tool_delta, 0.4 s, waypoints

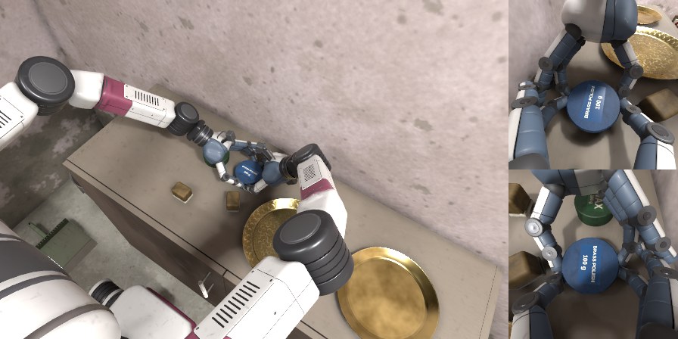R 25 819 500, -56 77 31, 45 -4 89, 67, tips 0 -46 144, 23 77 145, 0 38 146, -23 89 139. L 2 808 508, 75 57 -33, -42 3 -91, 73, tips 0 47 145, 23 -90 139, 0 -44 146, -23 -84 143. Camera 837, 3 84 54, 100 -3 0

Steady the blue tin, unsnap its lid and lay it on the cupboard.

R497499505500500501486t500539490i500501500m500447477r500495503 L507500496501500503485t500462491i500501500m500556479r500502501
